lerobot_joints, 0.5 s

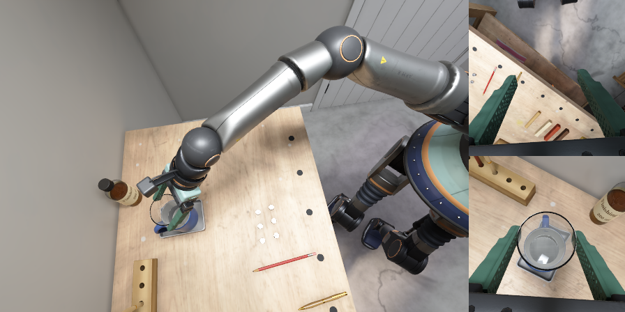R joints -47 128 23 56 -57 44 8, 602 -594 160, 58 -21 -79, -34 -94 0, 70. L joints 157 -5 -122 59 -17 104 -128, 347 -21 377, 0 0 -100, 0 100 0, 80. Torso joints 308. Camera 550 -378 689, -26 -30 -92, -62 78 -8
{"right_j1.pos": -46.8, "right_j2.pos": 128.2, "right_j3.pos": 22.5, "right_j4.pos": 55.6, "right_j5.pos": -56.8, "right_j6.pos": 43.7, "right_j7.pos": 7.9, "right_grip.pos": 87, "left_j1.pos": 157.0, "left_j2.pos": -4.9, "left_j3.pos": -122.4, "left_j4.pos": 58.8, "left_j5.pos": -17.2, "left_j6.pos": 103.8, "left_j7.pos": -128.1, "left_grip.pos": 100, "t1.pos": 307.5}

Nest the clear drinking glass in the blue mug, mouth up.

{"right_j1.pos": -50.6, "right_j2.pos": 127.0, "right_j3.pos": 21.1, "right_j4.pos": 58.5, "right_j5.pos": -57.5, "right_j6.pos": 37.2, "right_j7.pos": 9.8, "right_grip.pos": 75, "left_j1.pos": 157.0, "left_j2.pos": -4.9, "left_j3.pos": -122.4, "left_j4.pos": 58.9, "left_j5.pos": -17.2, "left_j6.pos": 103.8, "left_j7.pos": -128.1, "left_grip.pos": 100, "t1.pos": 307.6}
